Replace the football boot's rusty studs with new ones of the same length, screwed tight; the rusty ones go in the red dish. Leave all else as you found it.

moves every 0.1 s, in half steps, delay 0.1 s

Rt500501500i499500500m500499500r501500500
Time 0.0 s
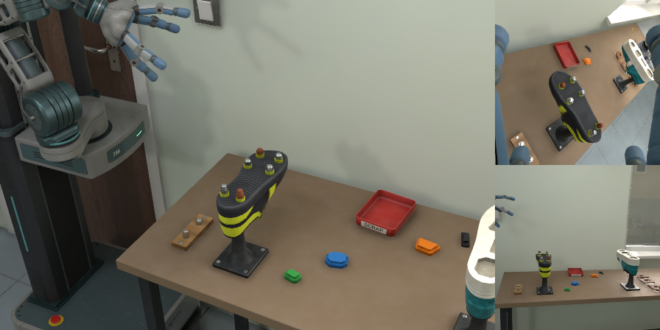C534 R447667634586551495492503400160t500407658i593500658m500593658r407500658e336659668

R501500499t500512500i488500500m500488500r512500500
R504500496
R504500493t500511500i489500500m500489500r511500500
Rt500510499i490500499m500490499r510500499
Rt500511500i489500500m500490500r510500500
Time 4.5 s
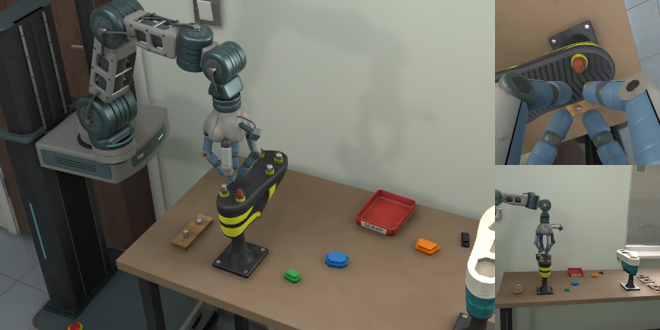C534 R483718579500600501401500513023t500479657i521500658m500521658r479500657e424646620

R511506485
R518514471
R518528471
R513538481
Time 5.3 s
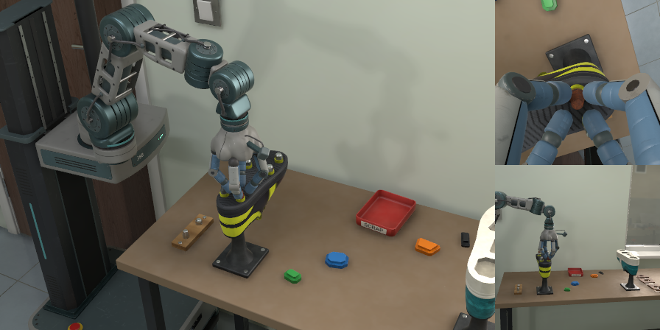C534 R487727574500600500401500512023t500479657i521500658m500521658r479500657e430649616

hold
hold
hold
R498502501t500505500i495500500m500494500r505500500
R498506501e495502497
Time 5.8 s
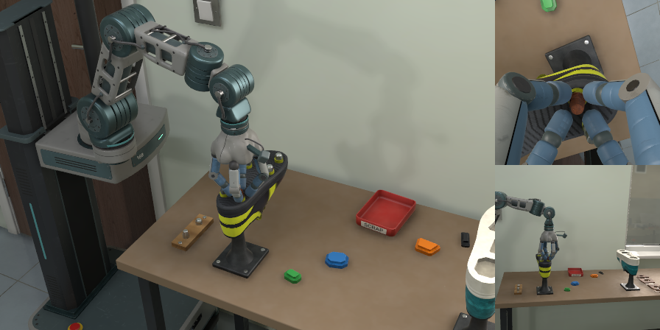C534 R487729574500600500401500512023t500479657i521500658m500521658r479500657e430649616

Ri495500500m500494500r505500500e496504495
R500500500500490500500t500505500i494500500m500494500r505500500
R500500500500450500500t500499500i494500500m500499499r505500500
R500502500500406500500t500499500i499500500r505500500
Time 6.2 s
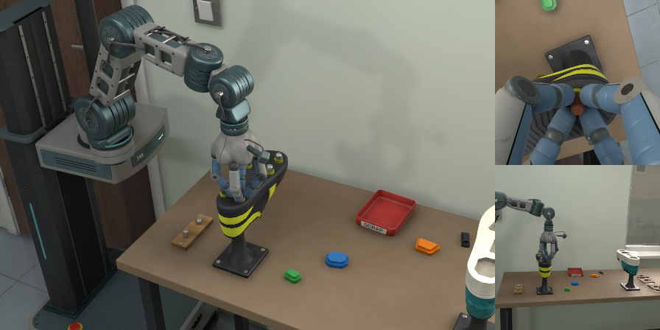C534 R487729574500600500400500505014t500483658i516500658m500516659r485500658e429649615

R498502501500384500500t500506497i491500495m500489495r508500496
R500502500500378500500t500517491i476500484m500474485r523500485
R501502502500378500500t500525485i462500472m500463474r536500473
R503502503500378500500t500527483i459500469m500463472r537500471e492508491
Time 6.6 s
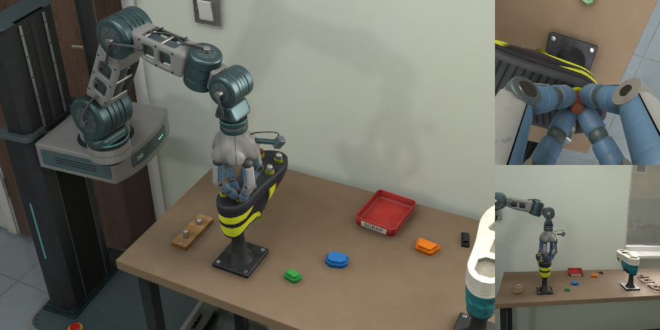C534 R486729574500600500422500437009t500484657i516500658m500512657r487500658e428650614

R503502503500378500500i462500471
R500502503501378502500m500464472r535500472
R501502504500378503500
R501502504501378502500
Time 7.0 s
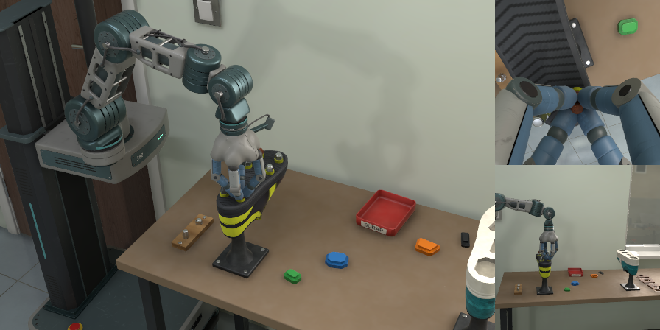C534 R486729573501600500500500400007t500486656i514500657m500511656r488500657e427651613

R498502504501378502500
R498502504500378500500
R498502504498380501500e493508495
R498502504500380503500
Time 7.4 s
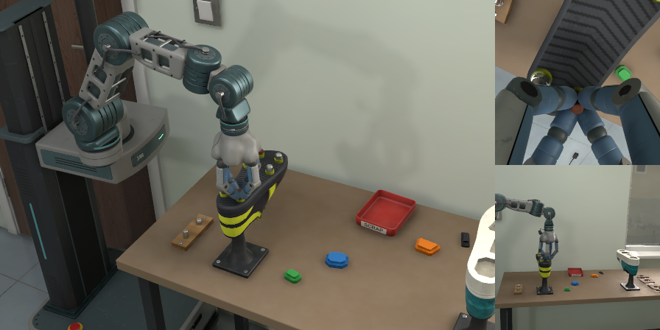C534 R487729573501600500585499447007t500486656i514500657m500511657r488500657e426652612

R497502505500378503500
R495502504501378502500
R495502504500380500500
R497502503498380501500
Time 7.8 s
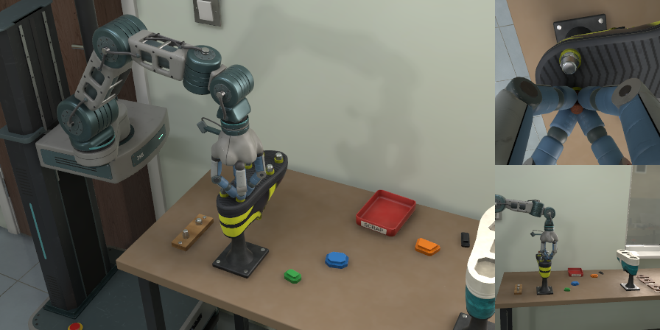C534 R487729574501600500597499523007t500486656i514500657m500511656r488500657e426653611

R496502501498378501500t500526483i463499472m500463471r535499473
R496502501498378501500e495512497
R496502501500380500500
R497502500500380500500
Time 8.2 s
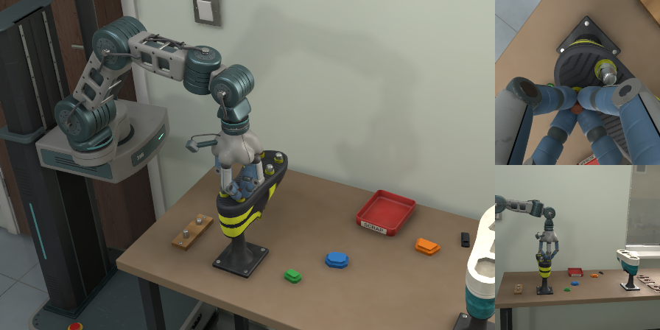C534 R487729574500600500532500595007t500486656i514500657m500511656r488500657e425655611

R497502500500380500500
R497502500500388500500t500520488i471499481m500471479r527499481
R499502498500428500500t500507497i489500495m500489495r510500495
R499502498t500499500i501500500m500501500r499500500
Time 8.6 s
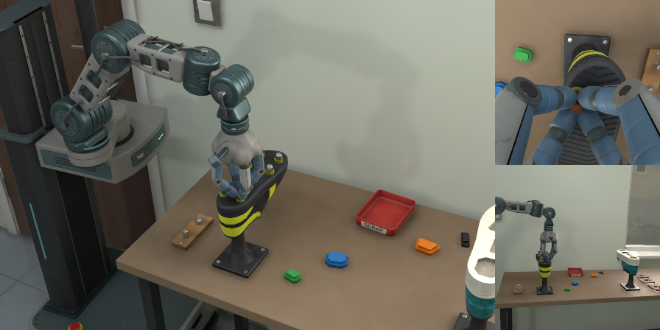C534 R487729574500600500452500588007t500485657i514500657m500511656r488500657e425656610

Rt500497500i503500500m500503500r497500500
Rt500495499i505500499m500505499r496500499
hold
Ri503500500r497500500
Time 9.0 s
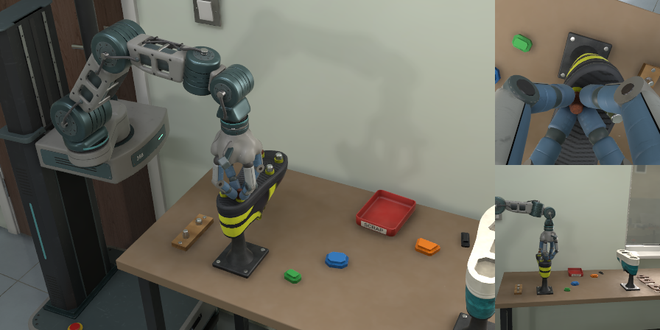C534 R486729574500600500448500585015t500481656i518500657m500515657r484500657e425656610

Rt500501500m500501500r498500500
Rr499500500
Rt500500501m500503501r498500501
Ri501500501r497500501
Rm500504501
Rt500499500i501500500
R500500500500508500500t500499500
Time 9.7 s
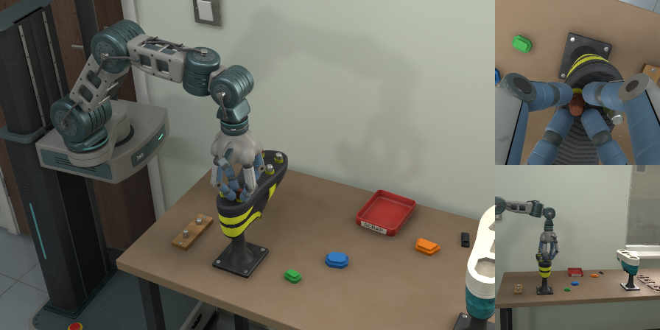C534 R486729574500600500448500586020t500480657i520500658m500519657r480500657e425655610

R500500500500548500500
R500500500500594500500
R500500500500616500500e498498501
R500500500500620500500
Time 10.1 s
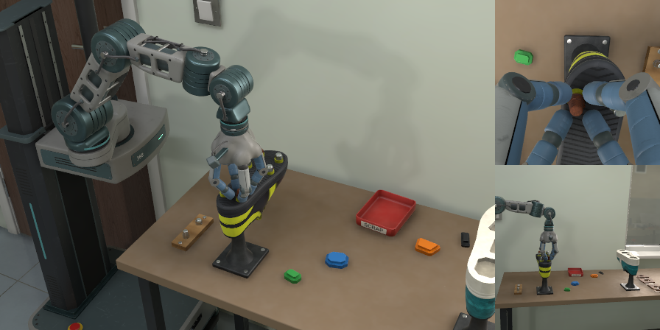C534 R486729574500600500492500600023t500479657i521500657m500521657r479500658e425655611

R498500501500622500500
R501500502500622500500
R501500502501620502500
R500500500500620500500e502502499
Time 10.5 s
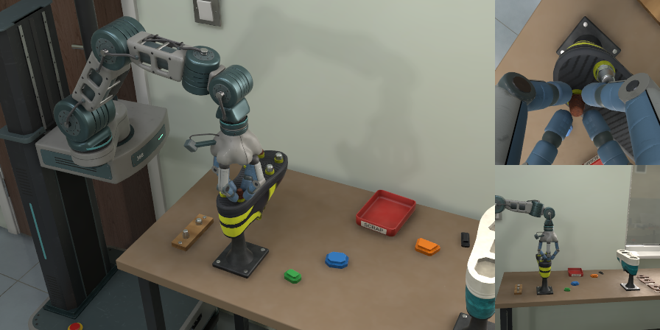C534 R486729574500600500565500576023t500479657i520500657m500521657r479500658e425654611

R500500500500620500500
R497500500500622500500
R500500500500622500500
R503500500500620500500
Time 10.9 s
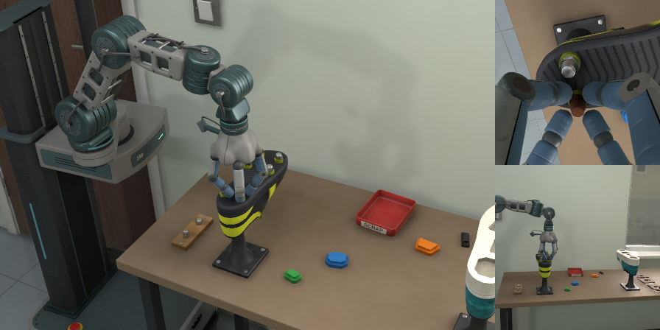C534 R486729574500600500600500497023t500479657i520500657m500521657r479500658e425653611

R500500500500620500500
R498502501500620500500t500499501
R500500500500620500500
R500498500500622500500
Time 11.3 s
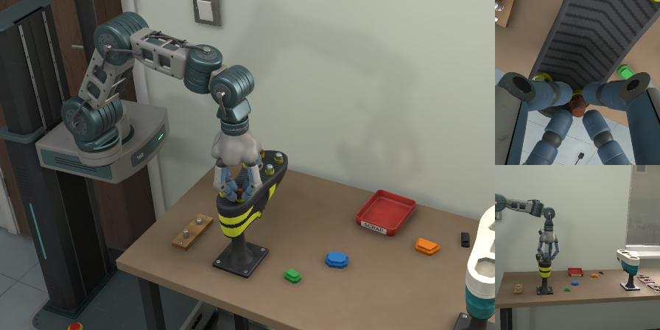C534 R486729574500600500551500414023t500479657i520500657m500521657r479500658e427651613

R500500500500622500500e498498501
R500500500499620498500
R499500498499620498500
R501500502500620500500
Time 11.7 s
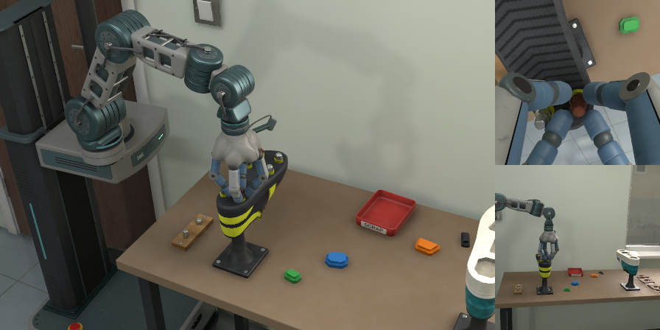C534 R486729574500600500475500403023t500479658i520500657m500521657r479500658e427651613

R500500503500620500500
R500500500500622500500t500506500i496500501m500495500r504500501
R500500500500622500500r505500500
R500500500500612500500t500506500i495500500m500495500r505500500e503498503
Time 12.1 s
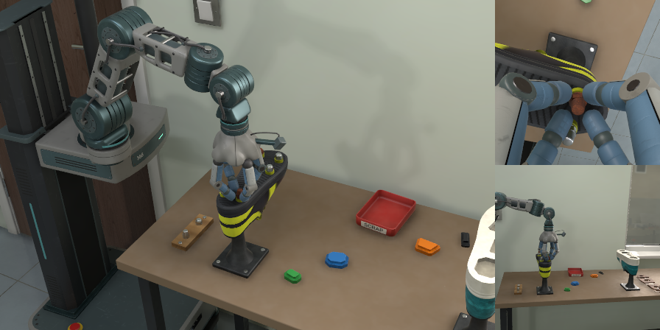C534 R486729574500600500405500470019t500481658i519500658m500519658r481500658e429649615

R500500500500570500500t500500499i494500500m500495500r506500500
R497500500500518500500i499500499m500495500r505500500
R498500501500454500500m500495500r501500499
R500500500500406500500t500507498i489500495m500492496r510500495
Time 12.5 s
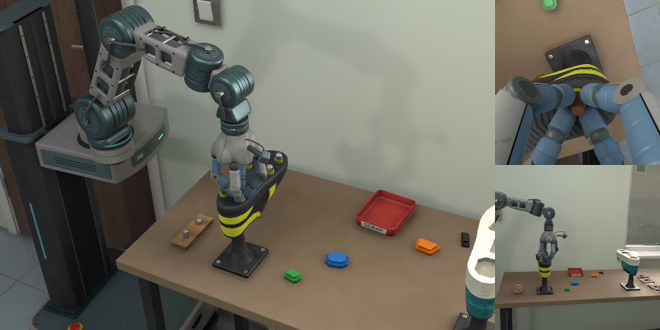C534 R486729574500600500400500510013t500483657i517500659m500515658r484500659e429649615

R500500500500384500500t500517492i473500485m500477485r524500485
R502500499500378500500t500526485i462500474m500465473r535500474
R500502500500378500500t500526483i461500471m500463470r536500472e492508491
R500502500500380500500
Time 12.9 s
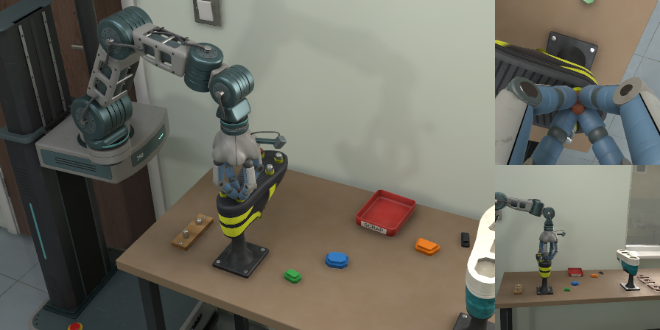C534 R486729574500600500430500429007t500486656i515500657m500513657r488500657e428650614

R500502500500378500500
R501502502500378500500
R501500502500378500500
R501502502501380502500
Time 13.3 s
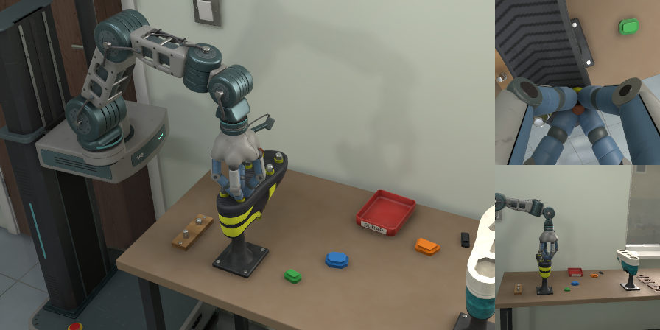C534 R486729574500600499501499400007t500487656i514500657m500512657r488500657e427651613

R500502503501380502500e496510493
R500502503500378500500
R500500503500378500500
R500500503498378501500
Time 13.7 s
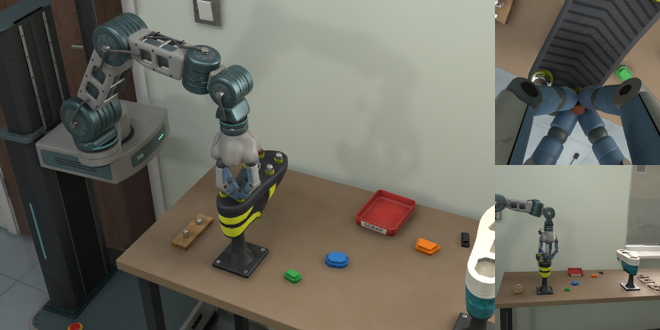C534 R486729573501600500585499447007t500487656i514500657m500512657r488500657e426652612

R498502504498378501500
R498502504498380501500
R498502504500380503500e499510496
R498502504501380502500
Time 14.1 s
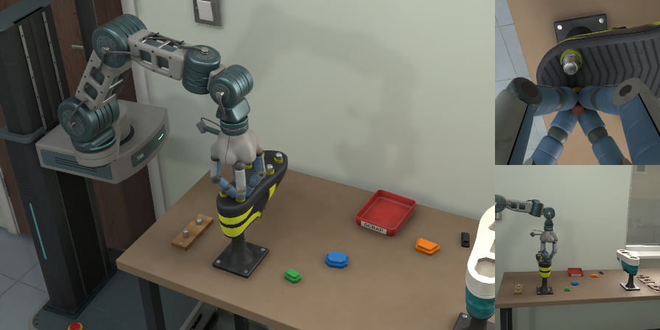C534 R487729574501600500597499523007t500487656i514500657m500512657r488500657e426653612

R497502503500378500500
R497502503500378500500
R497502503498380501500
R497502503500380500500
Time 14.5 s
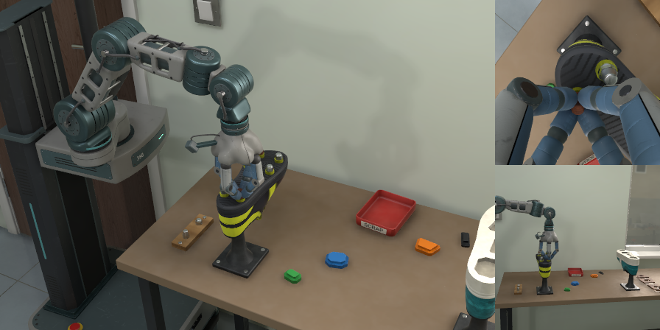C534 R487729574501600500543500590007t500487656i514500657m500512657r488500657e425654611

R496502501500380500500i463501471r535501473
R496502501500386500500t500519488i470501480m500472480r527501481e492510497
R497502500500428500500t500507497i489500495m500490495r510500495
R497502500500474500500t500499500i501500500m500501500r499500500
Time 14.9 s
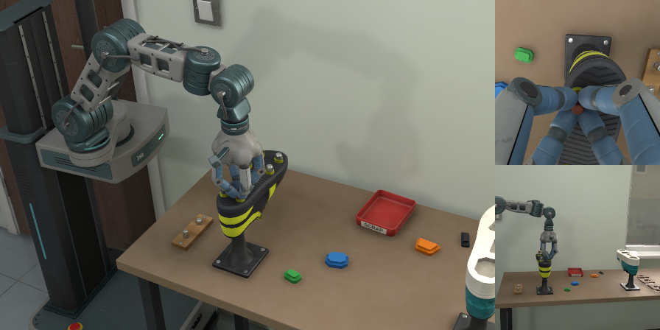C534 R487729574500600500452500588007t500486656i514500657m500512657r488500657e425656610

Rt500497500i503500500m500503500r497500500
Rt500495499i504500499m500504499r496500499
hold
Ri503500500m500503500r497500500
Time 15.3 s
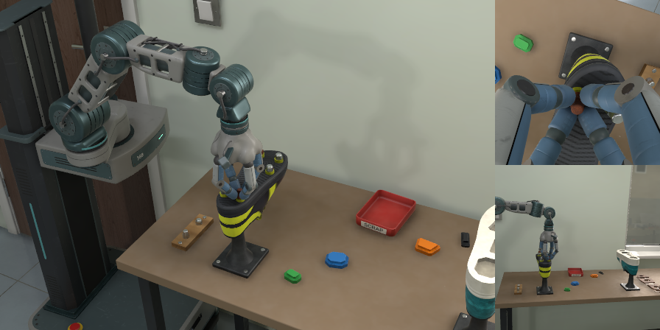C534 R487729574500600500447500585013t500483656i517500657m500515657r485500657e424656610

Rt500501500r498500500
Ri501500500r499500500
Rt500500501i501500500m500502500r497500500
Rt500498501m500503500
Rt500498501r498500501
Rt500498501m500502501r499500501
R500500500500508500500r499500501
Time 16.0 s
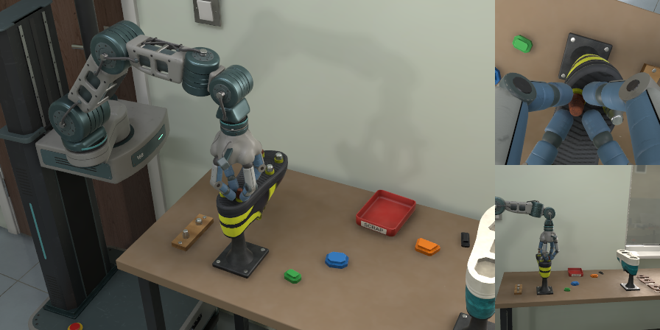C534 R486729574500600500448500585021t500480657i520500657m500520657r480500657e424656610

R500500500500550500500
R500498500500594500500
R500498500500616500500
R500500500500620500500
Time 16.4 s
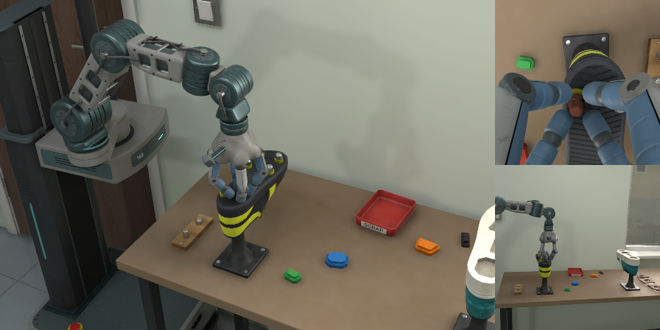C534 R486729574500600500503500600023t500479657i520500657m500521658r479500658e425655611

R500500500500620500500
R500500500500622500500
R501500502500622500500e501500502
R500500500500620500500i501500501
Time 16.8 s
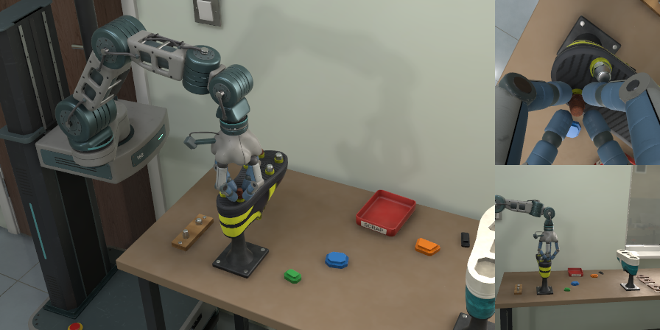C534 R486729574500600500573500568023t500479657i520500657m500521658r479500658e425653611

R500500500502620499500
R500500500502620499500
R500500500500620500500
R498500501501622502500
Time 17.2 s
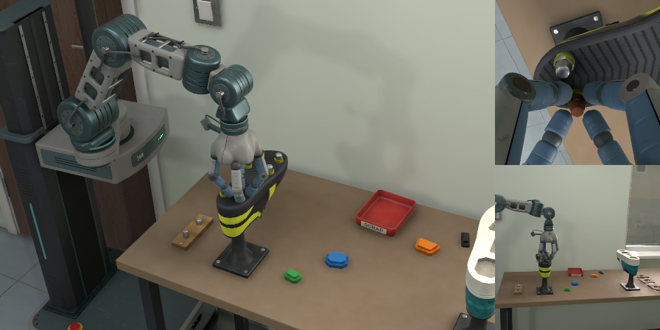C534 R486729574500600500597500475023t500479657i521500658m500521658r479500658e426652612

R500500500500622500500e503498500
R500500500500620500500
R498500501500620500500
R501500502502620499500
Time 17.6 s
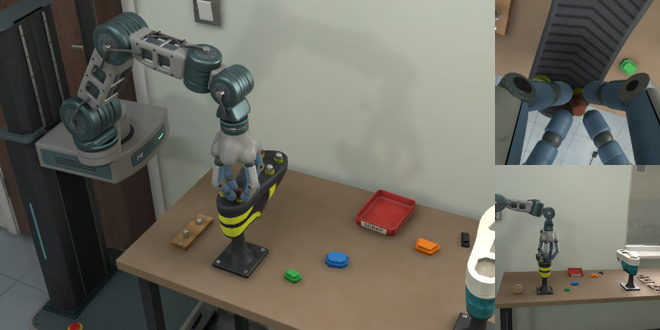C534 R486729574500600500541500409023t500479657i521500658m500521658r479500658e427651612

R502500499500620500500
R499500498500622500500
R500500500500622500500e501498504
R501498502500620500500
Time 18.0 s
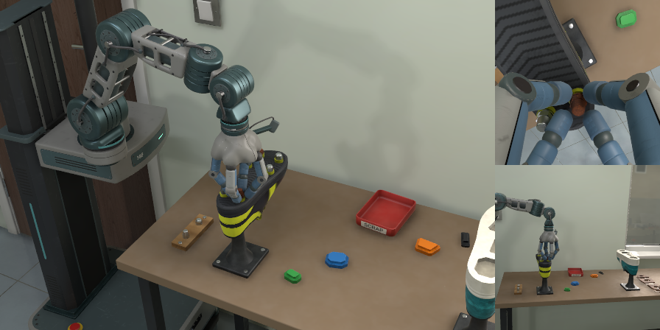C534 R487729574500600500454500411023t500479657i521500658m500521658r480500657e428650613

R498500501500620500500
R500500500499620498500t500505500i494500500m500494500r504500500
R500500500500622500500r505500500e503496503
R500498500500614500500t500505500i494500500r505500500
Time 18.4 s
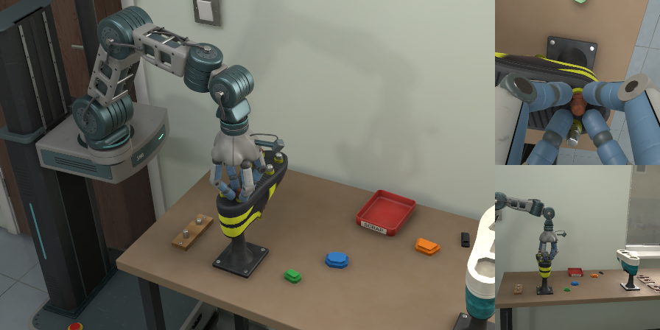C534 R486729574500600500405500469019t500481658i519500658m500519658r481500658e428649615

R500500500500570500500t500501500i494500500m500494500r505500500
R498500501500518500500i499500499m500494500r505500500
R498502501500454500500t500505497i491500495m500492496r507500496
R500502500498404501500t500516492i475500485m500478486r521500487
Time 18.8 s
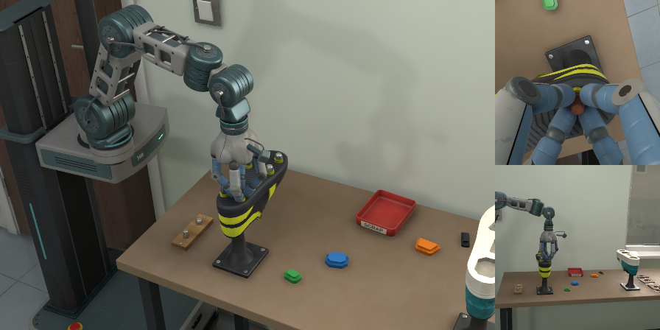C534 R486729574500600500400500506013t500483658i517500659m500515659r485500658e429649615

R500502500498382501500t500525485i463500474m500466474r533500475
R500500500500380500500t500526483i461500470m500463470r536500472
R500500500501380502500r535500473e492510488
R501500502501378502500t500524484m500464472
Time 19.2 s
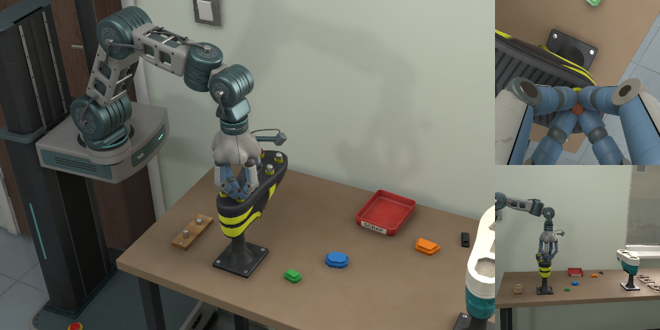C534 R486729574500600500438499422007t500486656i514500657m500512657r488500656e428650614

R500500503500378500500
R500500503500378500500
R500500503501378502500
R500500503501380502500
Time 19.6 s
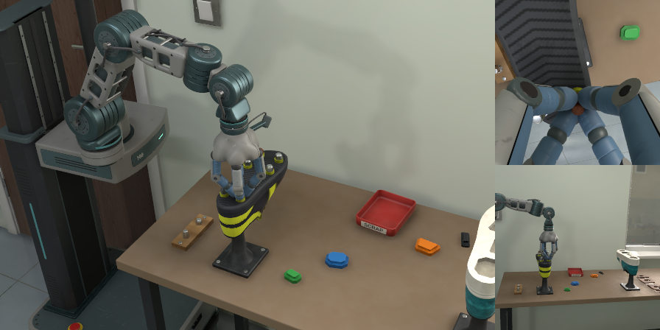C534 R486729574500600499523499403007t500487656i514500657m500513657r488500656e427651613

R500500503501380502500
R500500503500378500500e495510494
R500500503500378500500
R498500504500378500500
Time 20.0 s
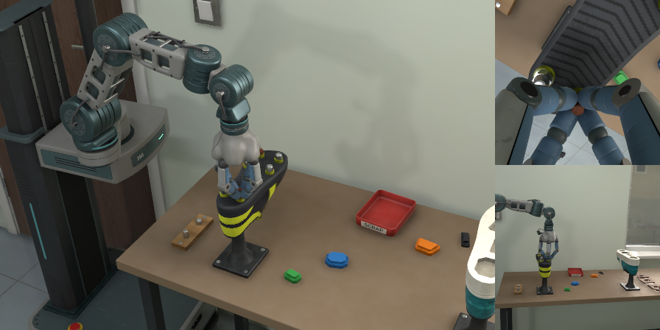C534 R487729574501600500585499448007t500487656i514500657m500513657r488500656e426652612

R498500504500380503500
R497500503500380503500
R497500503501378502500
R497500503500378500500
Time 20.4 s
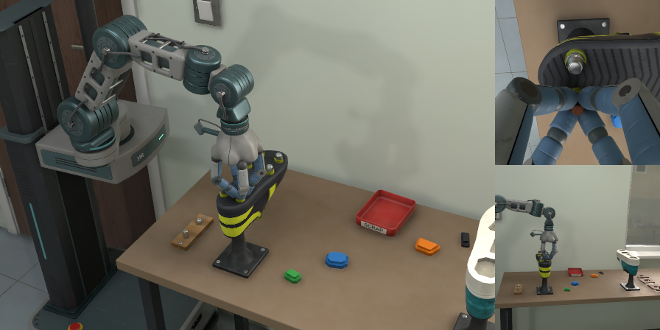C534 R487729574500600500594500534007t500487656i514500657m500512657r488500656e426653611

R497500503500380500500e495508497
R497500503498380501500
R497500503498380501500
R498500501500380500500
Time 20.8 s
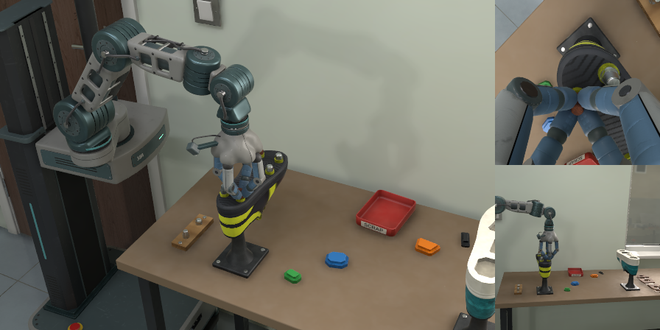C534 R487729574500600500532500595007t500486656i514500657m500512657r488500656e425655611

R497500500500378500500
R497500500500386500500t500518489i471499480m501472480r527499481
R497500500500430500500t500506497i489500495m500490495r510500495e495508497
R497500500500474500500t500499500i501500500m500501500r499500500
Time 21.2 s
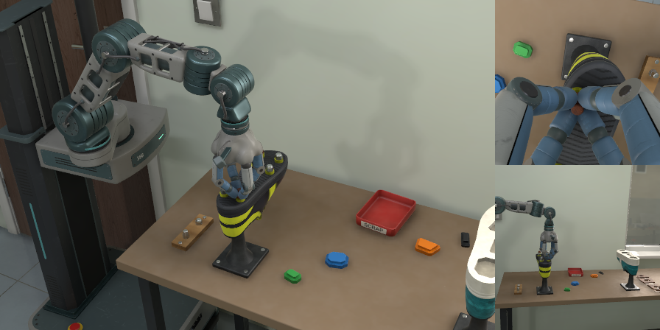C534 R487729574500600500449500586008t500486656i514500657m500513657r487500656e425656610

Rt500497500i503500500m500503500r497500500
Rt500496499i504500499m500504499r496500499
hold
R500502500t500498500
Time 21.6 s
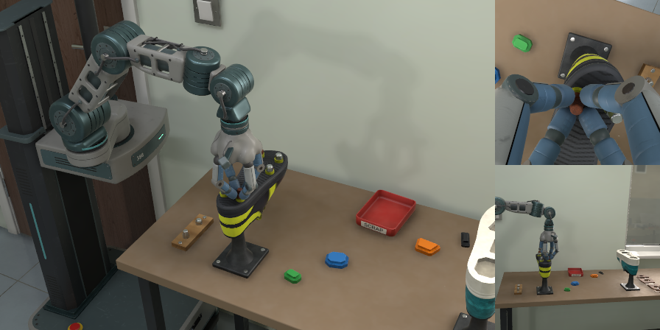C534 R486729574500600500447500585015t500482656i517500657m500516657r484500656e425656610

Rt500500501m500501500r499500500
Rt500500501i502500501m500503501r498500501
Rt500499501m500503501r497500501
Ri502500501m500503501
Rt500498501
hold
R500500500500508500500m500501500
